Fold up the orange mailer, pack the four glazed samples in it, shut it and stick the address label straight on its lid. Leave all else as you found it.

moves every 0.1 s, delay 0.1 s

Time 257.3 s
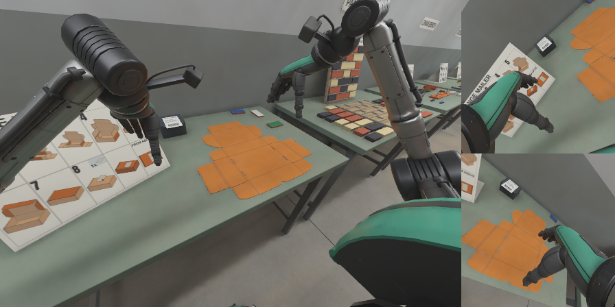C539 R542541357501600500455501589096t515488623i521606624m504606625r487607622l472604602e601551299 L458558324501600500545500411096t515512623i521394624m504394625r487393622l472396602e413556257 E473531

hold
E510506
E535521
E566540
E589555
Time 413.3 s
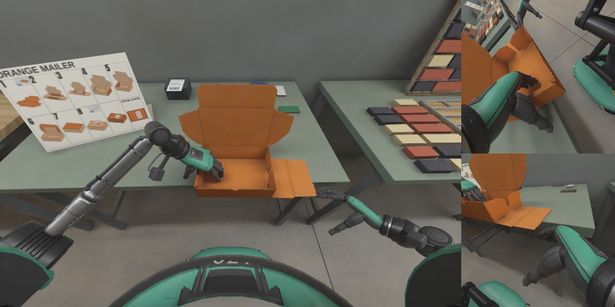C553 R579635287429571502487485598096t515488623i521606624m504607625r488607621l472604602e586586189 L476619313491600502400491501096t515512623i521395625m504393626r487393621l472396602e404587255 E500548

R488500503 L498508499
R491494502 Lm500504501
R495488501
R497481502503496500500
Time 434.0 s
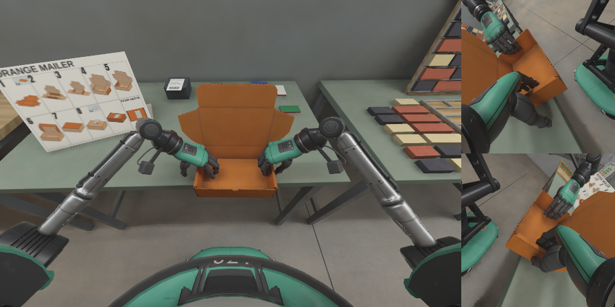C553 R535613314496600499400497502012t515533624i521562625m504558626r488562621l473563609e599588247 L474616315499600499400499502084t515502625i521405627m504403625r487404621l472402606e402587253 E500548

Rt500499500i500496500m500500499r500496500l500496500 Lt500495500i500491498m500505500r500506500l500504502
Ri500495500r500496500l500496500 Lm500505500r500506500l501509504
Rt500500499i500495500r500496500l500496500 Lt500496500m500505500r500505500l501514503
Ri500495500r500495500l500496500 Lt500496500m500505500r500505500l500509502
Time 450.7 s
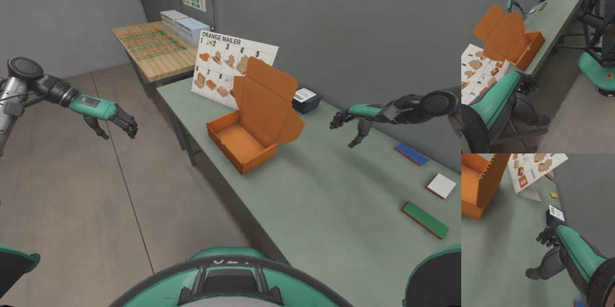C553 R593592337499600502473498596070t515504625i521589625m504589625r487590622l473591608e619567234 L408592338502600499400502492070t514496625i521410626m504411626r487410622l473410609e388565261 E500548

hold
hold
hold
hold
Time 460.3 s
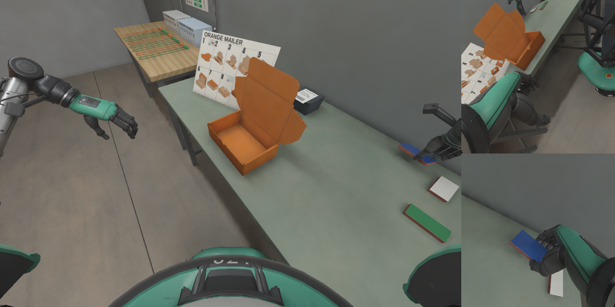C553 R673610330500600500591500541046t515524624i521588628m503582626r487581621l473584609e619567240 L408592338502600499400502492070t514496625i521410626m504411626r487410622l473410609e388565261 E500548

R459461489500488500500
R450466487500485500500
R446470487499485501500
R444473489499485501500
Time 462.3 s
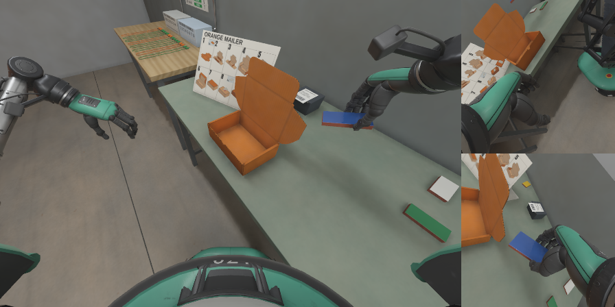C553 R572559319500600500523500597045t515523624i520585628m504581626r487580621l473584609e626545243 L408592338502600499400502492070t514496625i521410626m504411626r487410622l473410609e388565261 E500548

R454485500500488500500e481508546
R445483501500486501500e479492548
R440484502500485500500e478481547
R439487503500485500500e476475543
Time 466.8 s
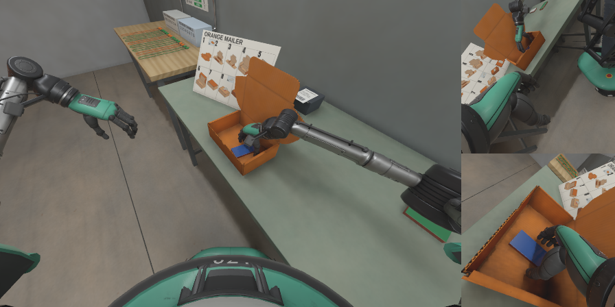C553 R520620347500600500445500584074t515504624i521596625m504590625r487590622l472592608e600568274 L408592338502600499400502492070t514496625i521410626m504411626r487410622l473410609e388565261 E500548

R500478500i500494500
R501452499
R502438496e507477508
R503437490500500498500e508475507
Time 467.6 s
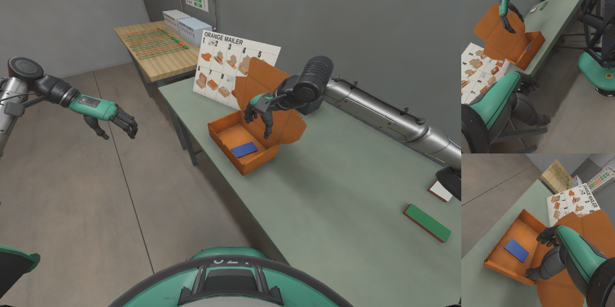C553 R523583337503600503446499584070t515504625i521590625m504590625r487590621l472592608e606555275 L408592338502600499400502492070t514496625i521410626m504411626r487410622l473410609e388565261 E500548

R522455460501500497500
R532460463501500497500
R544469469500500497500
R554478476500500497500
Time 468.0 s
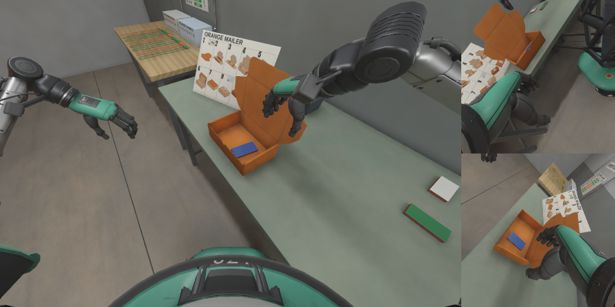C553 R534564321506600506446498584070t515504625i521590625m504590625r487590621l472592608e616545267 L408592338502600499400502492070t514496625i521410626m504411626r487410622l473410609e388565261 E500548

R560488484500500497500
R563495489500500498500
R564499494501500498500
R564502497501501498500e500465434
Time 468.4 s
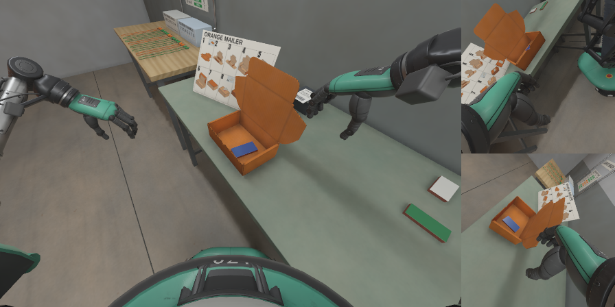C553 R560560315510599507446499584070t515504625i521590625m504590625r487590621l472592608e628532239 L408592338502600499400502492070t514496625i521410626m504411626r487410622l473410609e388565261 E500548

R563506500501501497500
R563509502
R564511503501500498500
R564511504502500497500
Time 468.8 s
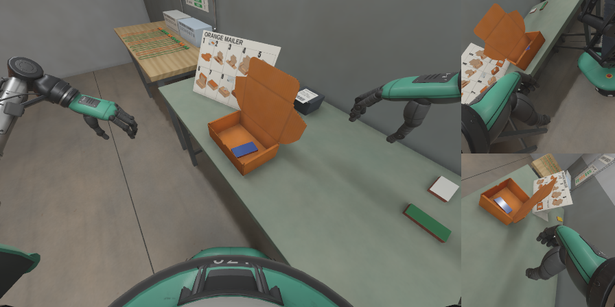C553 R588563315513599509446500584070t515504625i521590625m504590625r487590621l472592608e626520215 L408592338502600499400502492070t514496625i521410626m504411626r487410622l473410609e388565261 E500548

R563512504502500497500
R562513504502500497500
R562514503502501497500
R562515503501501497500
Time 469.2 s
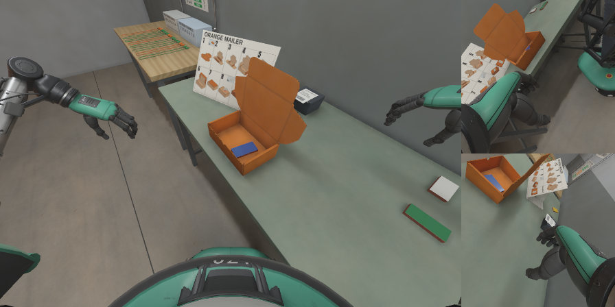C553 R615568316517598512447499585070t515504625i521590625m504590625r487590621l472592608e625518208 L408592338502600499400502492070t514496625i521410626m504411626r487410622l473410609e388565261 E500548

R562516501501500497500
R561518500502500497500
R561519499502500497500
R560520497502500497500
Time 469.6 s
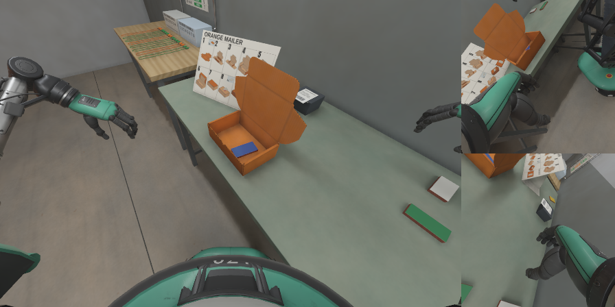C553 R642575316520597513447499585070t515504625i521590625m504590625r487590621l472592608e626521210 L408592338502600499400502492070t514496625i521410626m504411626r487410622l473410609e388565261 E500548

R558523494502501497500
R556527490502501497500
R551533485501500497500
R545539480501500497500
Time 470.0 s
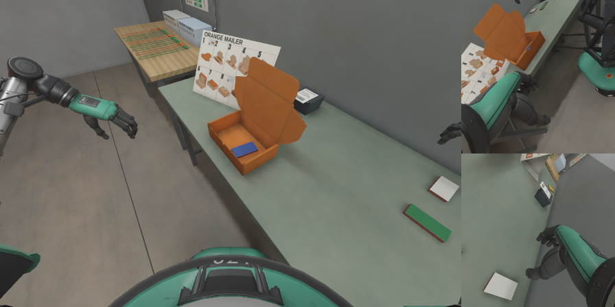C553 R667586312523596515448499585070t515504624i521590625m504590625r487590621l472592608e627525216 L408592338502600499400502492070t514496625i521410626m504411626r487410622l473410609e388565261 E500548

R538545479
R532549482501501498500
R520535489
hold
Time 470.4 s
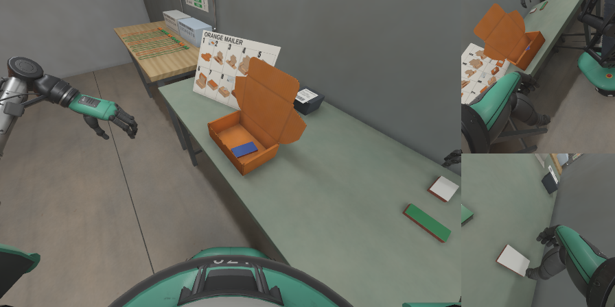C553 R682605304526595516448499585070t515504625i521590625m504590625r487590621l472592608e628531223 L408592338502600499400502492070t514496625i521410626m504411626r487410622l473410609e388565261 E500548

R500501499
hold
hold
hold
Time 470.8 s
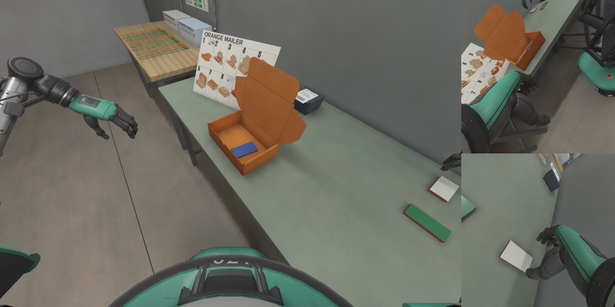C553 R683607304526595516448500585070t515504625i521590625m504590625r487590621l472592608e629532224 L408592338502600499400502492070t514496625i521410626m504411626r487410622l473410609e388565261 E500548

R501515496500499500500
R501529492500498500500
R500530493500498500500
R500524497
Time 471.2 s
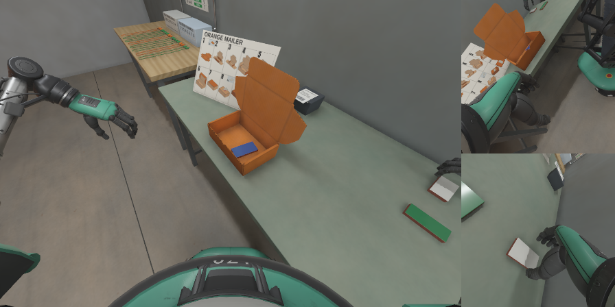C553 R683614301526595517446500584070t515504625i521590625m504590625r487590621l472592608e629533226 L408592338502600499400502492070t514496625i521410626m504411626r487410622l473410609e388565261 E500548

R500517499
R500512500
R500506502
hold
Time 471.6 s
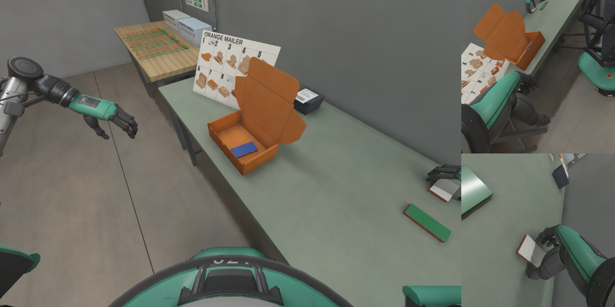C553 R683621301526595517446500584070t515504625i521590625m504590625r487590621l472592608e628536230 L408592338502600499400502492070t514496625i521410626m504411626r487410622l473410609e388565261 E500548

hold
hold
hold
Rt500504500i500495500m500495500r500495500l500496501
hold
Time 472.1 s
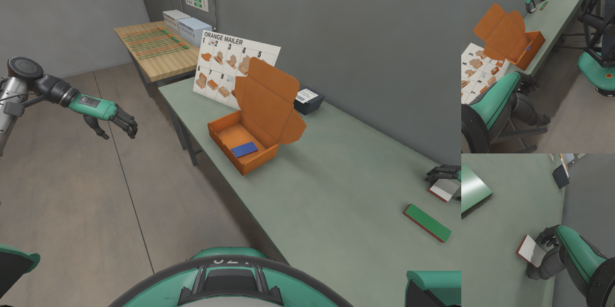C553 R683622301526595517446500584070t515504625i521589625m504590625r487590621l472592608e628537230 L408592338502600499400502492070t514496625i521410626m504411626r487410622l473410609e388565261 E500548

Rt500504500i500495500m500495500r500495500l500494501
Rt500504500i500495500m500495500r500495500l500495500
Rt500504500i500495500m500495500r500495500l500496500
Rt500504500i500495500m500495500r500495500l500497500
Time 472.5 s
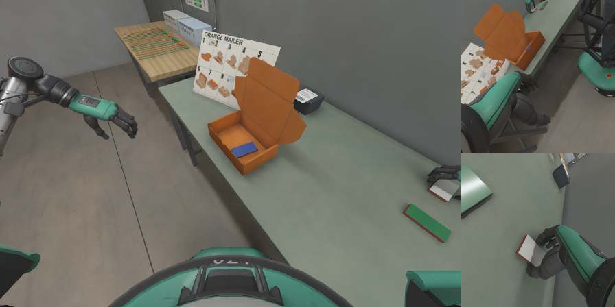C553 R683622301526595517446500584058t515510625i521582625m504583625r487583622l473584610e628537230 L408592338502600499400502492070t514496625i521410626m504411626r487410622l473410609e388565261 E500548

Rt500504500i500495500m500495500r500495500l500496500
Rt500504500i500495500m500495500r500495500
Rt500504500i500499500m500495500r500495500l500497500
Rt500504500i500501500m500495500r500495500l500496500
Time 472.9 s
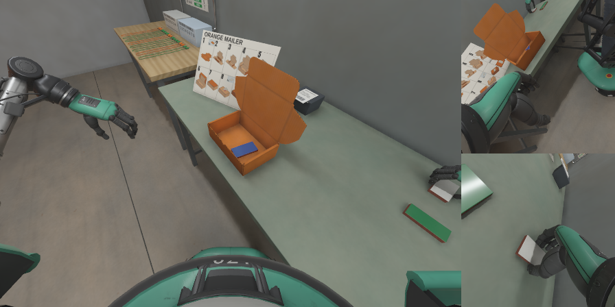C553 R683622301526595517446500584048t515514625i521577626m504577625r487577622l473580609e628537230 L408592338502600499400502492070t514496625i521410626m504411626r487410622l473410609e388565261 E500548

Rt500501500i500499500m499500500r500495500l500495500
Rt500511498i500493499m500498499l500495500
Rt501522496i500487498m500495499
Rt502529493i500484497m500492498
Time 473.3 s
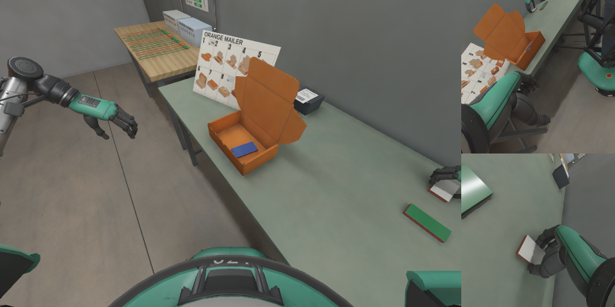C553 R683622301526595517446500584046t515516624i521577625m504576625r487571622l473574609e628537230 L408592338502600499400502492070t514496625i521410626m504411626r487410622l473410609e388565261 E500548

hold
Rt502528493i499482496m500490497r500498500l500498500
Rm501490498
R499501500
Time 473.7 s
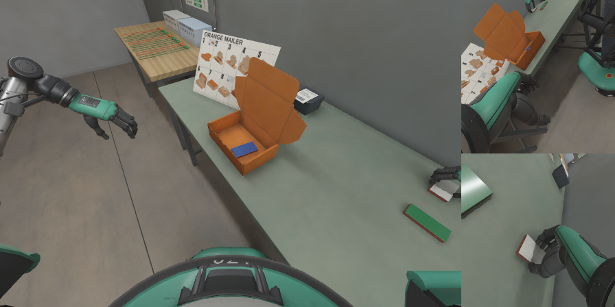C553 R683622301526595517446500584043t515518624i521577625m503574624r487570622l473572609e628537230 L408592338502600499400502492070t514496625i521410626m504411626r487410622l473410609e388565261 E500548

Rm501492499
hold
hold
R495486502
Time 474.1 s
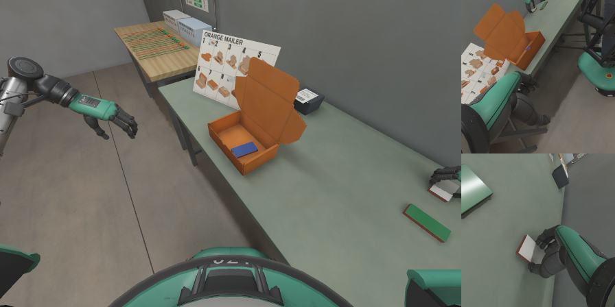C553 R683622301526595517446499584043t515518624i521577625m504574625r487569621l473572609e628537230 L408592338502600499400502492070t514496625i521410626m504411626r487410622l473410609e388565261 E500548

R489469505
R480457510e499499469
R470454515e498499471
R462456520
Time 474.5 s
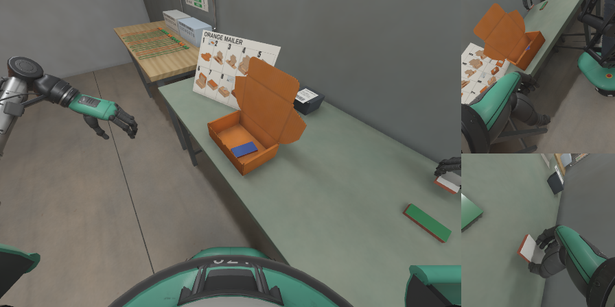C553 R676609305526595517446499584043t515518624i521577625m504574625r487569621l473572609e628536220 L408592338502600499400502492070t514496625i521410626m504411626r487410622l473410609e388565261 E500548

R457461521
R452466519
R449469516
R447471512
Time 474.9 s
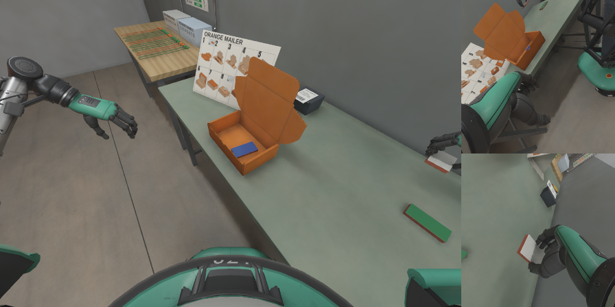C553 R657592313526595517446500584043t515518624i521577625m504574625r487569621l473572609e627534212 L408592338502600499400502492070t514496625i521410626m504411626r487410622l473410609e388565261 E500548

R445473510
R444475507499500500500
R443477506e499498496
R443478504e500501500
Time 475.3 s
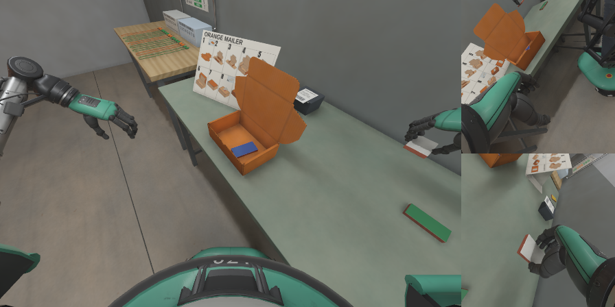C553 R634581318527595517446500584043t515518624i521577625m504574625r487569621l473572609e626531209 L408592338502600499400502492070t514496625i521410626m504411626r487410622l473410609e388565261 E500548

R442478504
R442477503
R442480501
R442480501
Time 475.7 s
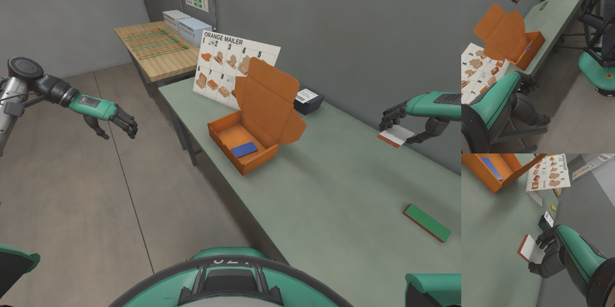C553 R609572320526595517446500584043t515518624i521577625m504574625r487569621l473572609e626531210 L408592338502600499400502492070t514496625i521410626m504411626r487410622l473410609e388565261 E500548

R441481501
R441481501
R442481500500499500500
R441482500
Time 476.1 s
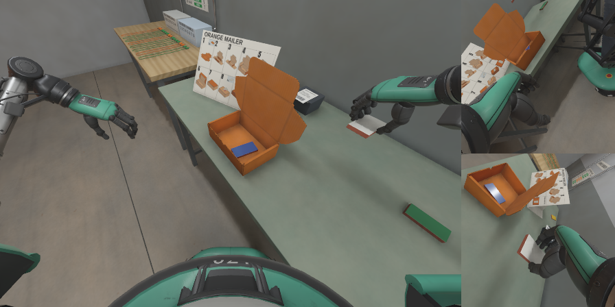C553 R583564320526595517446500584043t515518624i521577625m504574625r487569621l473572609e628530220 L408592338502600499400502492070t514496625i521410626m504411626r487410622l473410609e388565261 E500548

R440484502
R440486503
R440488504e486495564
R440492506e477491565
